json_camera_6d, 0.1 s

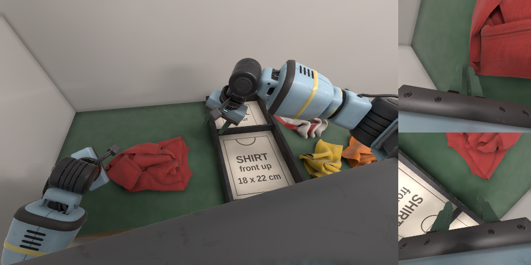R 48 -22 605, -31 53 79, -87 -49 -1, 50. L -326 104 608, -24 4 97, 44 90 7, 10. Base. Head -15 52. Camera 1399, 0 -61 -79
{"right": {"position": [0.048, -0.022, 0.605], "rotation": [-0.382, 0.689, -0.616, -0.872, -0.489, -0.006], "gripper": 0.050}, "left": {"position": [-0.326, 0.104, 0.608], "rotation": [0.866, -0.441, 0.235, 0.437, 0.897, 0.073], "gripper": 0.010}, "base": [0.000, 0.000, 0.000], "head": [-0.263, 0.909]}

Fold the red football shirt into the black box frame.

{"right": {"position": [0.048, -0.022, 0.605], "rotation": [-0.382, 0.688, -0.617, -0.872, -0.490, -0.006], "gripper": 0.050}, "left": {"position": [-0.326, 0.104, 0.608], "rotation": [0.866, -0.442, 0.235, 0.437, 0.896, 0.074], "gripper": 0.020}, "base": [0.000, 0.000, 0.000], "head": [-0.263, 0.909]}
